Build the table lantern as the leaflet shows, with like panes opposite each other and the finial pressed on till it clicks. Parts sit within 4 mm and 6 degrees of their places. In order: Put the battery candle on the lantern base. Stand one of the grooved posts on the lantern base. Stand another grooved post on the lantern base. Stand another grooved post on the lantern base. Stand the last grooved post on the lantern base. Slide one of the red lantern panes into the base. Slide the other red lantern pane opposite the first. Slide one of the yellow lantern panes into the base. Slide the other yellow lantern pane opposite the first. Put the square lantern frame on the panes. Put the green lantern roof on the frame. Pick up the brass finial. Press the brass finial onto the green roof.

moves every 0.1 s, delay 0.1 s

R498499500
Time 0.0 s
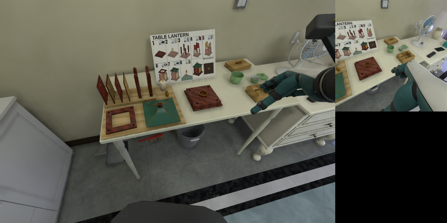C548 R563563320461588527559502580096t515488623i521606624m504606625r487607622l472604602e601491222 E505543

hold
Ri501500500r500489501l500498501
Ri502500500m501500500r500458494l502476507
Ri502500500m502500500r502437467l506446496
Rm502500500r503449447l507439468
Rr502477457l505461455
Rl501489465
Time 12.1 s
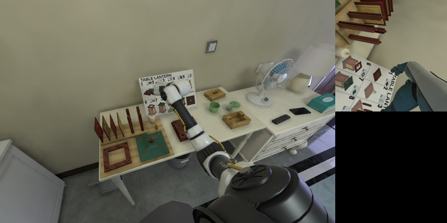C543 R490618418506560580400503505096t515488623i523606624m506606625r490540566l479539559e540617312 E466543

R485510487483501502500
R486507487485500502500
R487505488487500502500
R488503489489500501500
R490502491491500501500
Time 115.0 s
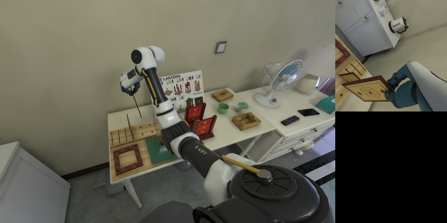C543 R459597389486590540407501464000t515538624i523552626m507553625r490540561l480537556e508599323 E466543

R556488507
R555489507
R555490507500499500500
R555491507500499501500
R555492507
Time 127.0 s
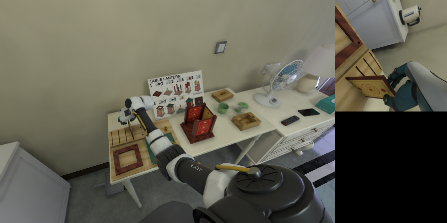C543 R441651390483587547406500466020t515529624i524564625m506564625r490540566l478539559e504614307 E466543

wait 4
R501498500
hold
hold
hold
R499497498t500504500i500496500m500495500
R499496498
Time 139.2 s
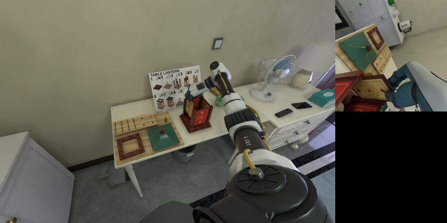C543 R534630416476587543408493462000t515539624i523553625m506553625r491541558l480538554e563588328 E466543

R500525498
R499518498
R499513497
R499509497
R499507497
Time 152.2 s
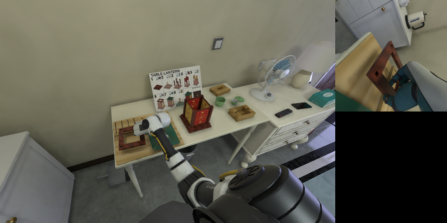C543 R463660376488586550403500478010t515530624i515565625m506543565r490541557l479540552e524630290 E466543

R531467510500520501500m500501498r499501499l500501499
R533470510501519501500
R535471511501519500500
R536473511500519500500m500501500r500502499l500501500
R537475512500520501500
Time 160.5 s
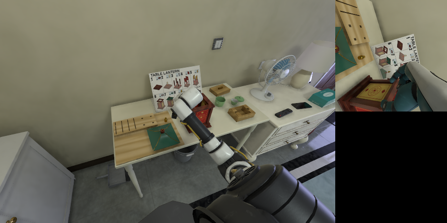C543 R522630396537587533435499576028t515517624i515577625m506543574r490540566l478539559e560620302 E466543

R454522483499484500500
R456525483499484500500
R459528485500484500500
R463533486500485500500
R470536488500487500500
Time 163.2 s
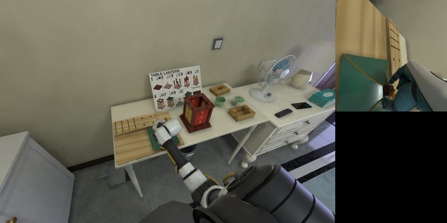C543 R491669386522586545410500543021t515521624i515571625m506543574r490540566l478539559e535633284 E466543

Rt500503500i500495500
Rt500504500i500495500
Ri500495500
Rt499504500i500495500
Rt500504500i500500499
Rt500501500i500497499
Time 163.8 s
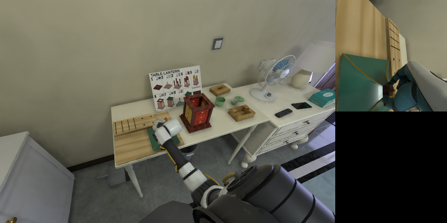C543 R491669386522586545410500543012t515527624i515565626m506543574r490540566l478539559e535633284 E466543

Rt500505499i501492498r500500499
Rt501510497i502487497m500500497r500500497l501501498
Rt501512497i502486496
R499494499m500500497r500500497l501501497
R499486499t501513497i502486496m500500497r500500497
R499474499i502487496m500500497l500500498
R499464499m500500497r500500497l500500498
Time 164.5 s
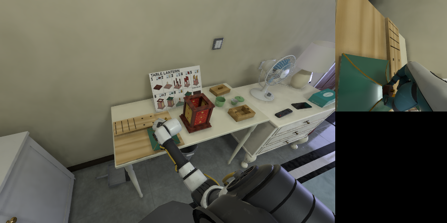C543 R491667386522587545410501543011t516527624i515563625m507543570r490540562l479540556e535633284 E466543

R499455499
R499447499m500500497r500501497l500501498
R499442499
R500441499m500500497r500501498l500501498
R501442500
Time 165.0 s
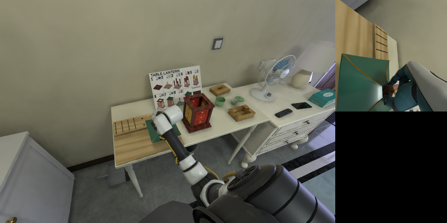C543 R491645386522586546410500543011t516527624i515563625m507543566r490541558l478541553e535631290 E466543

R504443502m500501498r500501498l500501498
R512448507
R524454513
R535461520
R542468523
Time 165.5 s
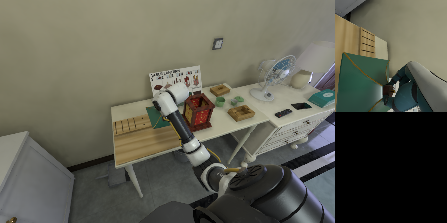C543 R497618389522586545410500543011t516527624i515563625m507544563r490542556l478542551e540623305 E466543

R545475525
R545479525
R545483526
R545486527
R547490528
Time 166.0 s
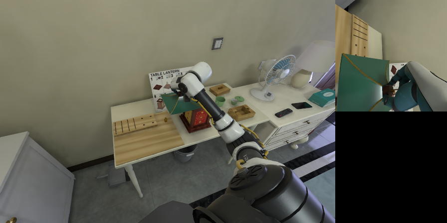C543 R518607402522587545410501543011t516527624i515563625m507544563r490542556l478542551e569603316 E466543

R548493528
R547499527
R543506525
R534515520
R521522512
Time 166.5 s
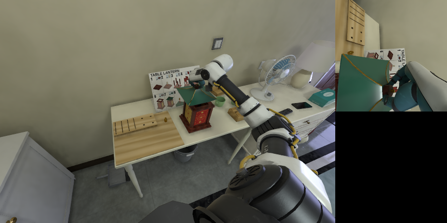C543 R542606417522587545410501543011t516527624i515563625m507544563r490542556l478542551e584586317 E466543

R509526504
R502524500
R500515499
R499505498
hold
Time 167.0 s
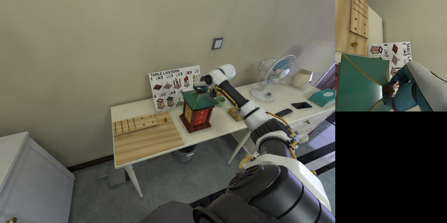C543 R548618421522587545410500543011t516527624i515563625m507544563r490542556l478542551e583589315 E466543

hold
hold
hold
hold
hold
hold
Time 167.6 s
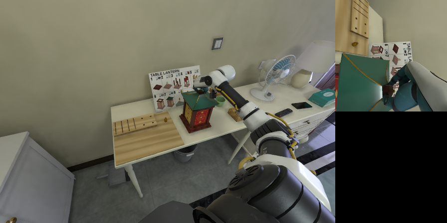C543 R548619421522586545410500543011t516527624i515563625m507544563r490542556l478542551e583590315 E466543

Rt500514496m500501500r499501500l501499501
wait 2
Rt500513496l501499501
hold
Rl501499501
hold
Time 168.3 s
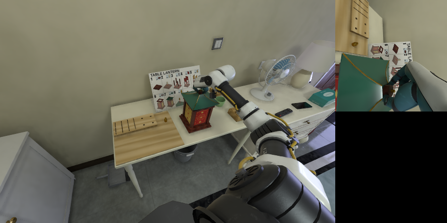C543 R548619421522586545410500543012t515527624i515563625m507545563r490543556l479540552e583590315 E466543

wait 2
R499500500499499501500
R499503501498498501500
R499503500
R499501499
R499501498
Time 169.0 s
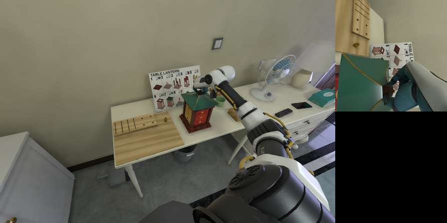C543 R548620421520588544409500541012t515527624i515563625m507545563r490543556l479540552e581591316 E466543

R499503498
R499504498
R499504498
R500501499
R500499499
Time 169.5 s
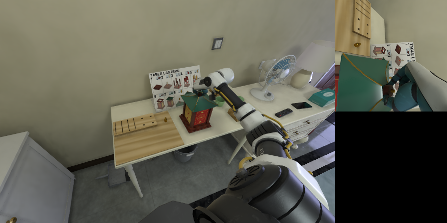C543 R548623421520588544409500541012t515527624i515563625m507545563r490543556l479540552e581592316 E466543

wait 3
Rt500507498i501493498l500499501
Rt501500500i500499500l500500501
Rt500498500i500502500l500501500
Rt500496500i500504500l500501500
Rt499492500i500511500m500500502r500499502l501500501
Rm500498506r500500504l501498503
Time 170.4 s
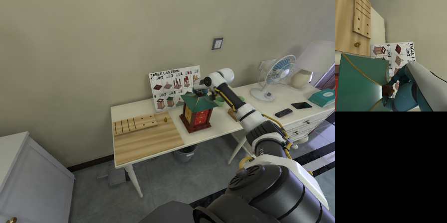C543 R548623422520587544409500541017t516524624i515566625m507545563r490543556l478541552e580592316 E466543

Rt500496500i500506500m500498507r500499504l501498503
Rm499499507r501497504l501498503
Rt500501500m499500505r500498504l500500502
Rr500498503l501500502
Rm500500502r500500502
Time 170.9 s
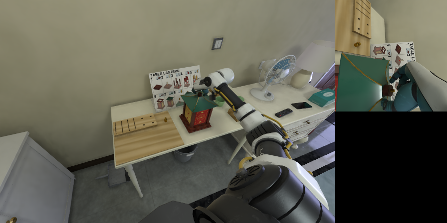C543 R548623422520587544409500541025t515519624i515574625m506543573r490540563l479538557e580592316 E466543

Rr500500502l500500502
R499493498
R499482498r500500502
R499470499l500501501
R499463499
R492466499
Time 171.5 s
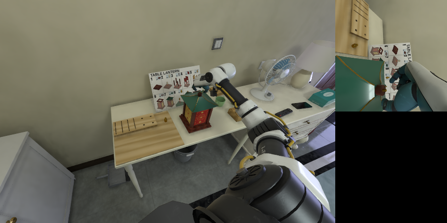C543 R548616422520587544409500541024t515519624i515574625m506543574r490540566l478539559e581590317 E466543

R480477498
R466493498
R456509499
R452521499501501500500
R452528499
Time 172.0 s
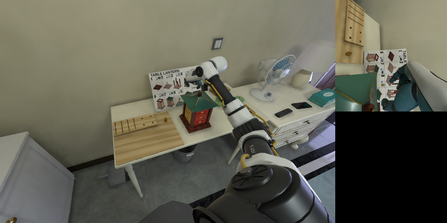C543 R534611421520588544409500541024t515519624i515574625m506543574r490540566l478539560e571594321 E466543

R454533498
R457535498
R460538498
R462540498
R466543498501500499500
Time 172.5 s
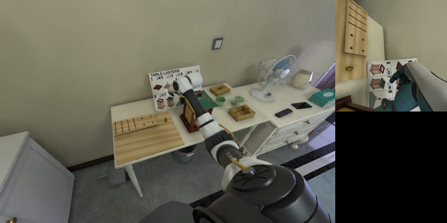C543 R512630421520587544409500542024t515519624i515574625m506543574r490540566l478539560e548609320 E466543

R469545498
R473547498
R477549498
R482548498501501500500
R488545498
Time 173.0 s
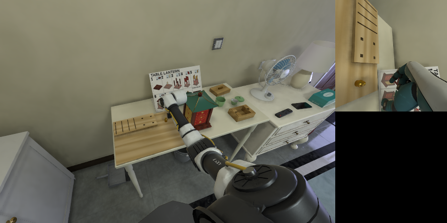C543 R498655421521587544409501542024t515519624i515574625m506543574r490540566l478539560e532615315 E466543

R494537498
R498529499
R499517499
R500506499
R500500498
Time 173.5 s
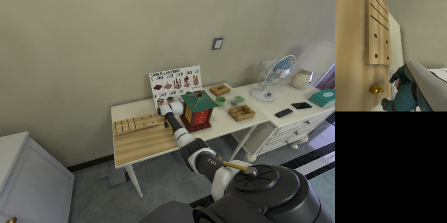C543 R496671421521587545410500543024t515519624i515574625m506543574r490540566l478539560e526615315 E466543

hold
hold
R501504499501500500500
R501510499
R500512498
R500510498
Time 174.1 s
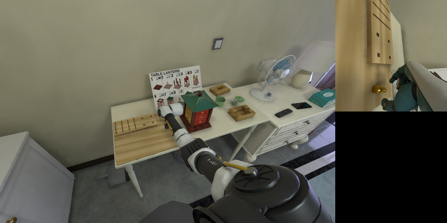C543 R496673421521586545410500543024t515519624i515574625m506543574r490540566l478539560e525614315 E466543

R500506498
hold
hold
hold
Rt500505500i500495500
hold
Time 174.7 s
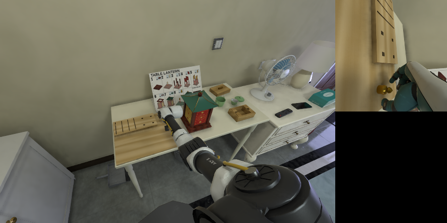C543 R496677421521586546410500543024t515519624i515574625m506543574r490540566l478539560e524614315 E466543

Ri500495500
Rt500504500i500495500
Ri500495500
Rt500504500i500495500
Rt500504500i500494500
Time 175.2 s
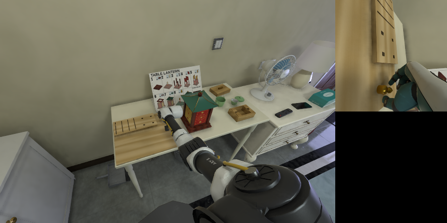C543 R496677421521586546410500543014t515526624i515567626m506543574r490540566l478539560e524614315 E466543

Rt500504500i500494500
Rt500504500i500494500
Rt500504500i501494500
Rt500504500i501494500
Rt499500500i500498499
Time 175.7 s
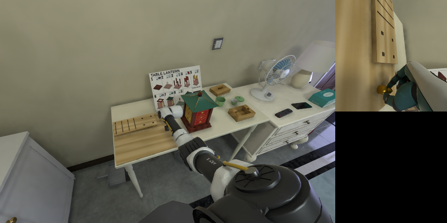C543 R496677421521586546410500543005t515531624i516559626m506543574r490540566l478539560e524614315 E466543

Rt500505498i501493497r500501499l501500499
Rt501511496i502489495m500500497r500500497l501500497
Rt502515495i502486495
Rm500500497r500500497l501500497
R500493499t501509498i501492498m500500497r500500497l501500497
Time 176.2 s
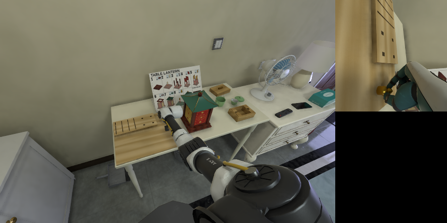C543 R496677421521586545410500543002t515533624i516556625m506543572r490540564l479539557e524614315 E466543

R500486499t501505499i501495499m500500497r500500497
R500477499500501500500i501495498m500500497r500500497l500500498
R501469498500503500500m500500497r500501498l500501498
R505460498500506500500m500500497
R509452499500510500500
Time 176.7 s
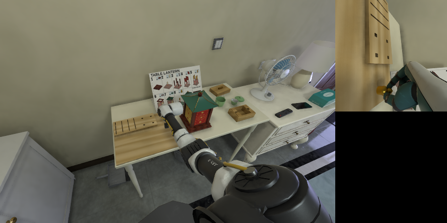C543 R496669421522586545410500544003t515532624i516557625m506544567r491540559l479540554e526615314 E466543

R513448499500513500500t501506498i501494498m500501498r499501499l500501499
R516447500500515500500t501508498i501492498
R521448500500515500500t501509497i501491497m500501498r499501498l500501499
R525449500500515500500t501510497i502489496l500501499
R528452499500514500500t501512497i502488496r500501498
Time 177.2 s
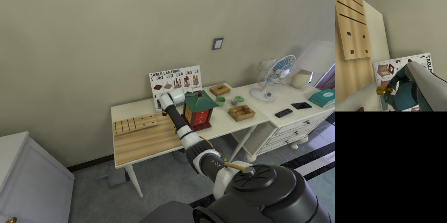C543 R504644421531587539422499563003t516533624i516557625m506545564r490541558l479541552e531616314 E466543

R530453499500514499500t501513496i502487495m500500499r500501499l500500499
R532455499500514499500r500501499
R534455499500515500500t501511497i502488496r500501499
R537459499500515500500t501510497i501490496
R540460500500515500500t501509498i501491497
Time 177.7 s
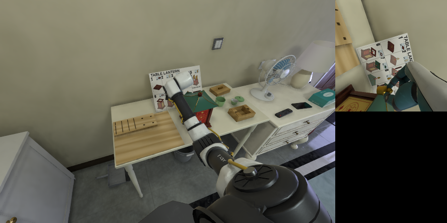C543 R520622421540587530441499580003t515533624i516556625m506545563r490542556l478542551e538611319 E466543

R541464500500514500500t501505499i501495498
R543467499500514500500m500500501r500500501l501500501
R541477499500512499500
R536489499500508499500m500499502
R525502498500504500500
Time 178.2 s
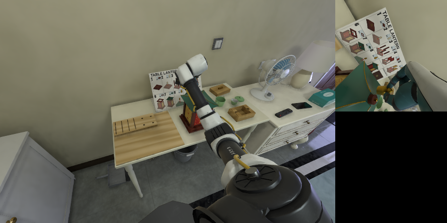C543 R541606421546587520462499592004t516532624i516557625m506545564r490543557l478542552e549603324 E466543

R513510498500502500500
R504511498
R500505499
hold
hold
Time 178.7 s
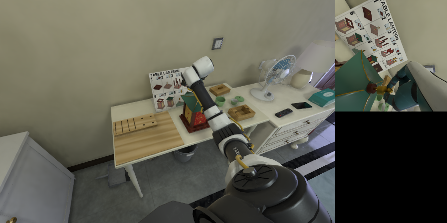C543 R548609421547587518466499594003t516532624i516557625m506544565r490543557l479542552e555602323 E466543

hold
hold
hold
Rr500500501l501499501
hold
Rl501499501
Rl501499501
hold
Rl501499501
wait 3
R499498498502500500500
R499499498504500499500
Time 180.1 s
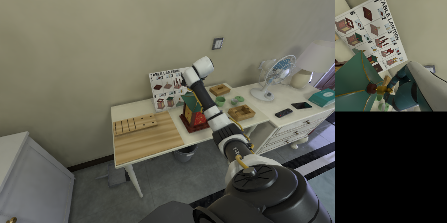C543 R548609421547587518466499594003t516532624i516557625m506544565r490542558l480539554e555602323 E466543

R499500498504500499500
R499500499503500499500
R499500499502500500500
hold
hold
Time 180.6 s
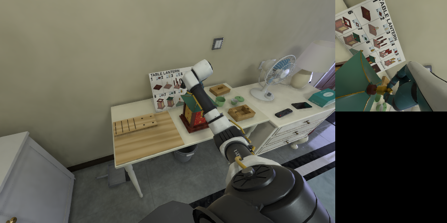C543 R548610422548585522466495594003t516532624i516557625m506544565r490542558l480539554e556604321 E466543

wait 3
R500501499
R500504499
R500507498
R500506498
R499503498
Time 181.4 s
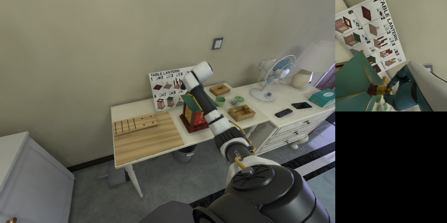C543 R548612422547585522466494594003t516532624i516557625m506544565r490542558l480539554e557605320 E466543

R499500498
hold
hold
R500499499t500503500i500498500m500499509r500498508l499500506
R500500499t500510497i501491497m500499507r500498506l499500504
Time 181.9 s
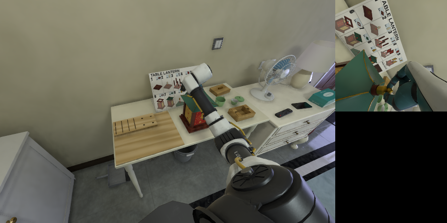C543 R548614422547585522466494594003t516532624i516557625m506544565r490542559l480539554e557606320 E466543

Rt501517495i503484494m500500502r500499501l500501501
R499502498t502520493i504480491m500500497l501501497
R499504498t503520493i504479491
R499507498t503524490i502475488m500500497r500500497l500500498
R500509498t505528488i502473486m500500497l500500498
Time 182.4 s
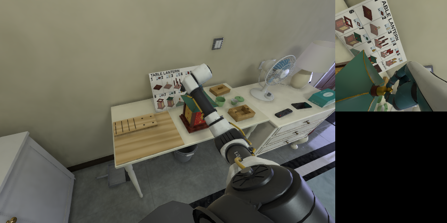C543 R548614422547585523466494594000t513534624i517556625m507543569r490541561l479540555e557606320 E466543

R501510499t507531486i506470484m500500497r500500497l500500498
R501512499t508534483i507466480m500500497r500501497l500501498
R500514499t509538480i508464478l500501498
Rt507538479i508463477m500501498
Rr499501499l500501499
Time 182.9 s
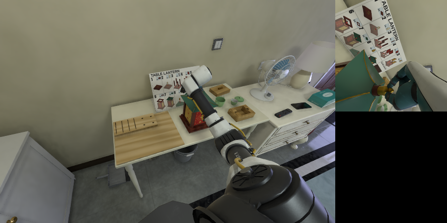C543 R548615423547585525466492594000t513535624i516556625m507543564r490541557l478541552e557606320 E466543

Rm500501499
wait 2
R500510500
R500506500
R500502500
R500498499
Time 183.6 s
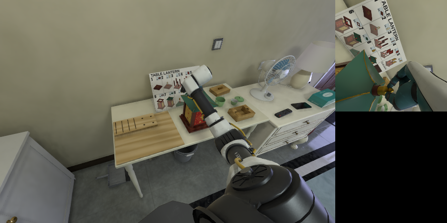C543 R548615423547585524466493594000t513536623i516556625m507545563r490542556l478542551e557606320 E466543

R500497499
R499495499
R499494498
R499493498
hold
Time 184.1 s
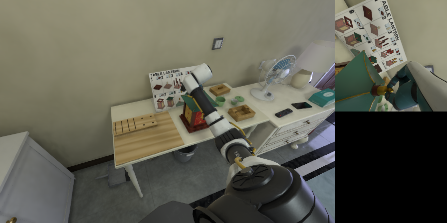C543 R548614422547585523466494594000t514536623i516556625m507545563r490542556l478542551e557606319 E466543

hold
hold
R499498498
R499500499
R499501499
R499501498
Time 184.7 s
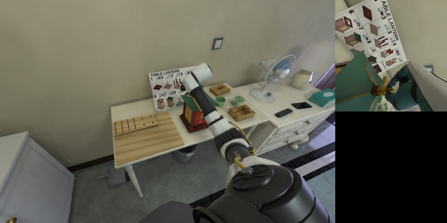C543 R548614422547585523466494594000t513536623i516556625m507545563r490542556l478542551e557605320 E466543

R499501498
hold
R500499499499499499500
hold
hold
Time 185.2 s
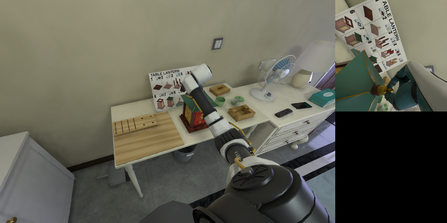C543 R548614422548585523465494593000t514536623i516556625m507545563r490542556l478542551e557606320 E466543

hold
R499499499500501500500t503520492i504480491
Rt499500500i500499500
Rt500498500i500502500
Rt501497500i500505500
Rt501492500i499511500m500500502r500499502l500499501
Rt501486500i499518500m500499505r501497503l501498505
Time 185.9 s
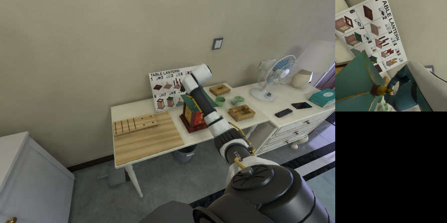C543 R548614422548585523466494594005t513531624i516558625m507545563r490542556l478542551e556606320 E466543

Rt502486500i499513500m500499504r500499506l500499503
R500497498t501493500i500506500m500499507r500500504l501498503
Rt501500500m500500506r500499503l501498503
Rr500500502
Rt500502500m499500503r500500502l500500502
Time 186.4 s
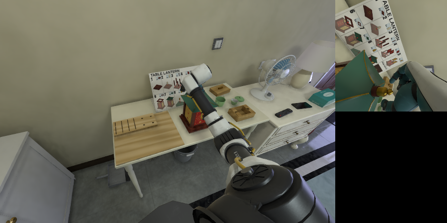C543 R548614422548585522466495594025t515518624i515574625m507543571r490540562l479539556e556606320 E466543

Rr500500502
Rm500500501r500500502l500500501
Rl500500502
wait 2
R499493499r500500501
R499483499
R500471497
